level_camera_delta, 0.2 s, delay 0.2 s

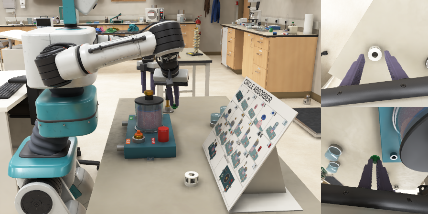R 53 381 1326, 11 85 52, -98 0 21, 11. L -71 450 1781, 0 100 0, 74 0 -68, 54. Base. Camera 506, 0 29 96, 100 1 0

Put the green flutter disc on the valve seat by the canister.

R390494534501478500497 L500500500 B500500500
